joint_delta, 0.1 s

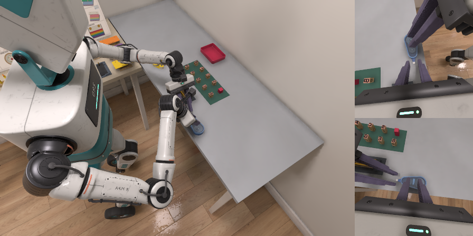R joints 53 12 -66 103 -148 92 51, 496 40 64, 46 19 -87, 38 -92 0, 26. L joints 32 36 -34 108 -117 84 -25, 473 115 41, 18 -48 -86, -93 -38 1, 28. Torso joints 350. Base. Camera 344 -427 866, 8 52 -85, 99 -14 0

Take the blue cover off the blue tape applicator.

R504505479480501469505500 L492487487483481480492494 B500500500
